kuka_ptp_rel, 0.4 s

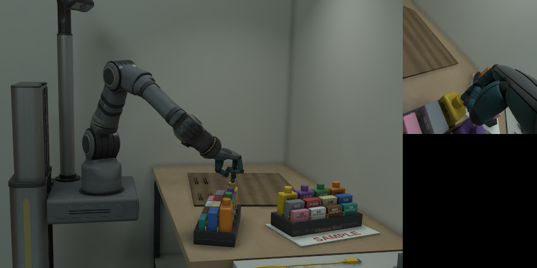R joints 65 23 10 98 56 55 -96, 425 -299 122, 21 12 -97, 96 15 23, 0, tips 18 37 68, 15 41 105, 5 37 62. Torso joints 516. Base. Camera 70 -1605 470, 19 97 -16, 98 -19 2

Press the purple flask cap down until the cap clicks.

PTP_REL {A1 2.09, A2 4.08, A3 -2.16, A4 -8.93, A5 -2.73, A6 6.17, A7 2.02}
SET_index({index_x -0.4, index_y -1.1, index_z -0.9})
